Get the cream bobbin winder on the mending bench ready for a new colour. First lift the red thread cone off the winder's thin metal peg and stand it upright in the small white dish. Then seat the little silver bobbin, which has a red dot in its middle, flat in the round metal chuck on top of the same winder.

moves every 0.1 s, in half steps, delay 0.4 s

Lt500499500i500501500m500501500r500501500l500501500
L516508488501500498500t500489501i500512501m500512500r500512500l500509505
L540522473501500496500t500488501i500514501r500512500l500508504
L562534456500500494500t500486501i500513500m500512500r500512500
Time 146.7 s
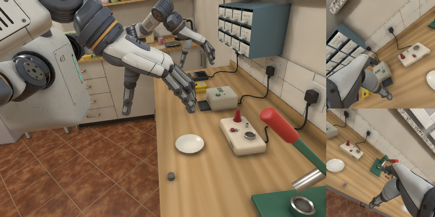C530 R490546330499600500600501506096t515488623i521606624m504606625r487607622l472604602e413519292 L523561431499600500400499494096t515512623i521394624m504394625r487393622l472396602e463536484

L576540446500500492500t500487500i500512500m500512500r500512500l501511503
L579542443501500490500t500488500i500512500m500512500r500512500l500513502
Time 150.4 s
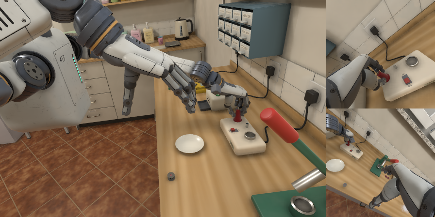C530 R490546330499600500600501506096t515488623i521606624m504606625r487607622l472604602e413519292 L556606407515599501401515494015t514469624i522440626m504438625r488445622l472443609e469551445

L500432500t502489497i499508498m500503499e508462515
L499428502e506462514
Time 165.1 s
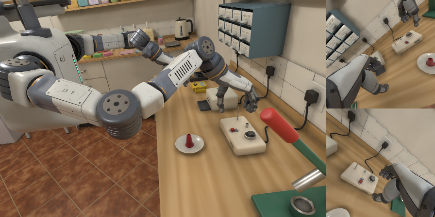C530 R544583382501600500600499506060t515509624i521584625m504585625r487585621l472586610e471550334 L502581432505600500400505493055t515488624i521418625m504418625r487417622l473416609e453543496

done
